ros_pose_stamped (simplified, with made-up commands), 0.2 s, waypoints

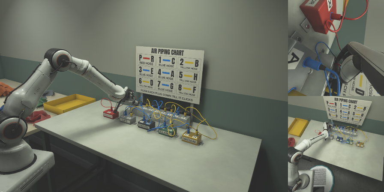R 813 -352 80, 62 -63 -47, 71 70 -1, 0, tips 21 54 154, 26 82 157, 9 65 89, -14 62 79, -31 59 72. Base. Camera -599 -744 596, 93 22 -30, 24 -97 1
pose: {position: {x: 0.8129, y: -0.3524, z: 0.0802}, orientation: {x: 0.327, y: 0.793, z: -0.203, w: 0.473}}
gripper: {position: 0.0000}
thumb: {thumb_x: 0.0207, thumb_y: 0.0543, thumb_z: 0.1538}
index: {index_x: 0.0255, index_y: 0.0817, index_z: 0.1571}
middle: {middle_x: 0.0090, middle_y: 0.0645, middle_z: 0.0892}
ring: {ring_x: -0.0143, ring_y: 0.0615, ring_z: 0.0790}
little: {little_x: -0.0312, little_y: 0.0593, little_z: 0.0716}
base: {forward: 0.0000, left: 0.0000, turn_left: 0.000}

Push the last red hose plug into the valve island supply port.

pose: {position: {x: 0.8129, y: -0.3524, z: 0.0742}, orientation: {x: 0.326, y: 0.795, z: -0.204, w: 0.470}}
thumb: {thumb_x: 0.0257, thumb_y: 0.0673, thumb_z: 0.1478}
index: {index_x: 0.0285, index_y: 0.0676, index_z: 0.1491}
middle: {middle_x: 0.0090, middle_y: 0.0645, middle_z: 0.0893}
ring: {ring_x: -0.0143, ring_y: 0.0605, ring_z: 0.0800}
little: {little_x: -0.0309, little_y: 0.0601, little_z: 0.0717}
base: {forward: 0.0002, left: -0.0001, turn_left: 0.000}
